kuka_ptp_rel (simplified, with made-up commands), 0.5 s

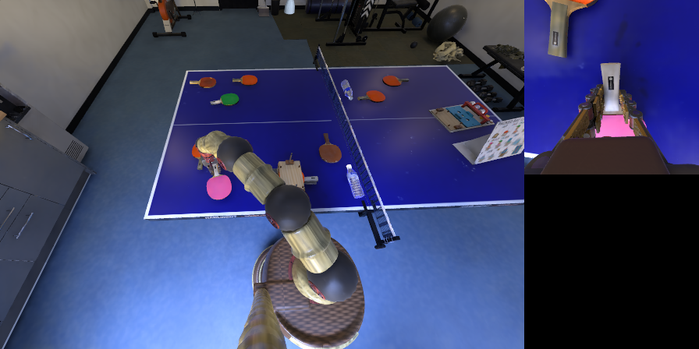R joints -38 58 25 51 -1 44 24, 635 460 62, 3 1 -100, 24 -97 0, 29. Torso joints 324. Base. Head -3 60. Camera 47 196 1037, 49 -3 -87, -5 -100 1

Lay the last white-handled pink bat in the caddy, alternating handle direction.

PTP_REL {A1 -0.03, A2 -8.56, A3 -0.80, A4 4.52, A5 0.07, A6 4.84, A7 -0.06}
GRIP(0.5)
